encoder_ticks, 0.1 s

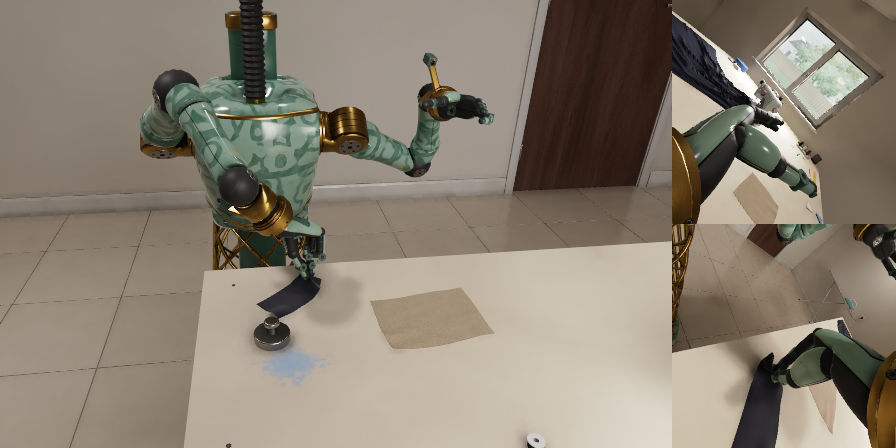R joints 131 -13 23 72 -141 56 65, 389 73 24, 11 11 -99, -41 91 5, 0, tips 12 33 105, 14 44 106, 5 37 54. L joints 143 133 100 143 90 55 -73, 289 330 261, 79 -60 12, -60 -80 2, 81, tips 13 10 103, 18 -89 104, 3 -89 105. Torso joints 481. Camera 1127 -3 505, -87 14 -47, 15 99 2
3541,1895,2305,2873,443,2690,2793,0,12,33,105,14,44,106,5,37,54,3672,3566,3186,3676,3069,2672,1221,81,13,10,103,18,-89,104,3,-89,105,481

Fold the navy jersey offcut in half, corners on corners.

3583,1928,2309,2942,498,2635,2819,0,14,45,101,16,30,101,5,38,52,3672,3567,3186,3676,3069,2672,1220,81,13,10,103,18,-89,104,3,-89,105,481
